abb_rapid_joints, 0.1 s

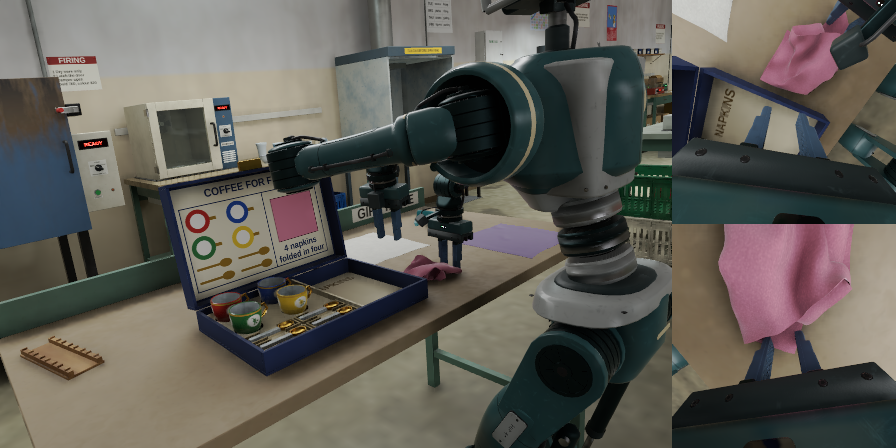R joints 80 38 -112 114 -111 66 -3, 361 -129 14, 1 3 -100, 100 -8 1, 31. L joints 80 27 -88 107 -100 84 -1, 409 41 134, 2 -9 -100, -99 -16 -1, 36. Torso joints 421. Base. Camera -371 860 449, 74 -63 -24, -66 -75 -10
T_ROB_R: MoveAbsJ [79.7,37.7,-112.5,113.8,-110.8,66.1,-3.5], vmax, fine, tool0;
T_ROB_R: g_MoveTo 30.8;
T_ROB_L: MoveAbsJ [79.9,26.9,-88.4,106.7,-99.7,84.3,-0.9], vmax, fine, tool0;
T_ROB_L: g_MoveTo 35.6;
Set_torso [420.8];
Set_base [0.0,0.0,0.0];

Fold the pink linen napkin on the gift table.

T_ROB_R: MoveAbsJ [79.2,37.5,-112.6,113.2,-111.2,65.7,-3.7], vmax, fine, tool0;
T_ROB_L: MoveAbsJ [79.9,26.9,-88.4,106.5,-99.7,84.3,-1.0], vmax, fine, tool0;
Set_base [0.2,0.0,0.0];
